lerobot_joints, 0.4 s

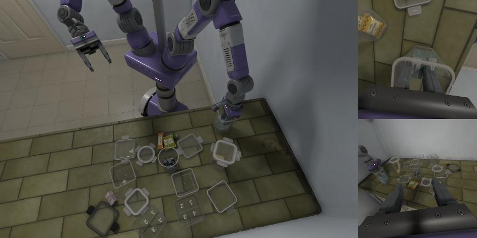R joints -25 5 -10 125 75 40 63, 405 46 335, 32 88 -35, 94 -34 0, 65. L joints 55 8 -10 109 -4 39 72, 214 560 103, 11 5 -99, -70 -71 -11, 27. Torso joints 242. Camera 632 594 802, -38 -28 -88, -57 82 -2
{"right_j1.pos": -24.7, "right_j2.pos": 5.1, "right_j3.pos": -10.4, "right_j4.pos": 125.0, "right_j5.pos": 75.5, "right_j6.pos": 39.7, "right_j7.pos": 62.6, "right_grip.pos": 69, "left_j1.pos": 55.0, "left_j2.pos": 8.4, "left_j3.pos": -9.7, "left_j4.pos": 109.3, "left_j5.pos": -3.9, "left_j6.pos": 39.3, "left_j7.pos": 72.3, "left_grip.pos": 29, "t1.pos": 242.1}

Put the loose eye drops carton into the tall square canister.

{"right_j1.pos": -24.7, "right_j2.pos": 5.1, "right_j3.pos": -10.4, "right_j4.pos": 125.0, "right_j5.pos": 75.5, "right_j6.pos": 39.7, "right_j7.pos": 62.6, "right_grip.pos": 69, "left_j1.pos": 55.1, "left_j2.pos": 9.3, "left_j3.pos": -9.8, "left_j4.pos": 109.5, "left_j5.pos": -3.6, "left_j6.pos": 38.1, "left_j7.pos": 72.0, "left_grip.pos": 45, "t1.pos": 242.2}
